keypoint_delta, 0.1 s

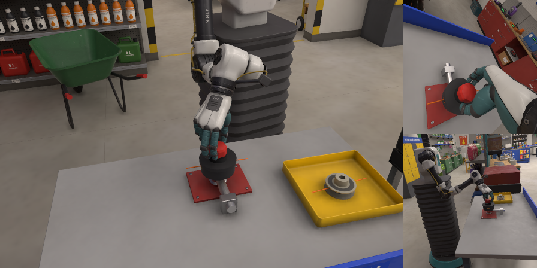R 24 513 689, 0 100 0, -47 0 -88, 53, tips 15 12 124, 24 80 125, 6 81 125, -10 40 62, -22 40 58. Base. Camera 638, -2 56 83, 100 3 0

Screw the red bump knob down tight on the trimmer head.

R500499500467501503533501495t500500500i500500500m500500500r500500502l500500501 B500500500
